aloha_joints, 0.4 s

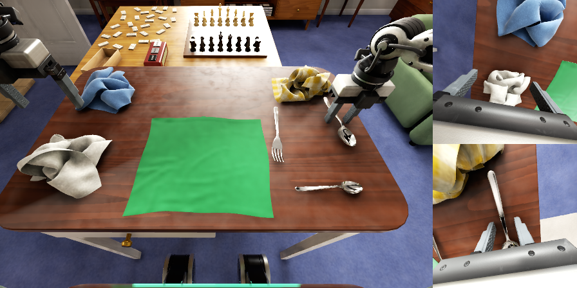R joints 82 57 -92 89 -94 81 -148, 477 -327 813, 0 0 -100, 0 -100 0, 40. L joints -41 124 30 101 113 -70 27, 431 356 915, 0 0 -100, 0 -100 0, 110. Torso joints 340. Base. Head 0 54. Camera 113 0 1203, 58 0 -81, 0 -100 0
[-0.720, 2.165, 0.518, 1.757, 1.968, -1.226, 0.471, 1.00, 1.430, 1.000, -1.607, 1.554, -1.643, 1.413, -2.581, 0.36, 0.340, 0.000, 0.000, 0.000, 0.000, 0.950]

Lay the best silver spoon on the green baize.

[-0.722, 2.167, 0.519, 1.755, 1.969, -1.226, 0.471, 1.00, 1.421, 0.996, -1.610, 1.547, -1.648, 1.403, -2.583, 0.36, 0.340, 0.000, 0.000, 0.000, 0.002, 0.952]
